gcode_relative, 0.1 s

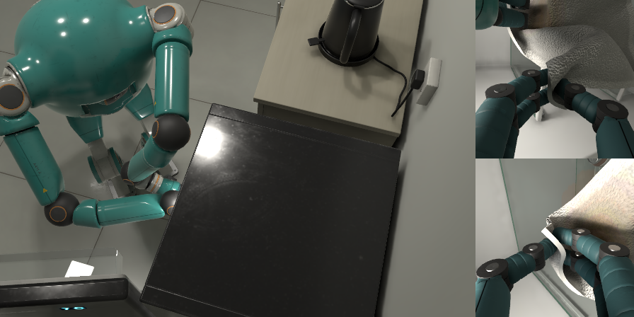R 632 160 565, 56 57 -60, -42 -43 -80, 0, tips 0 -6 142, 12 6 145, -12 4 144. L 485 108 543, 65 61 -46, -25 -40 -88, 0, tips 0 7 146, 12 -5 147, -12 -5 147. Camera 1015 -43 1984, -39 21 -90, 48 88 0

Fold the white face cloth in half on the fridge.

T1 G91 G1 X-8.2 Y-16.6 Z6.9 A-1.7 B1.8 C-0.3 S0.0
T2 G91 G1 X-5.7 Y-2.5 Z3.0
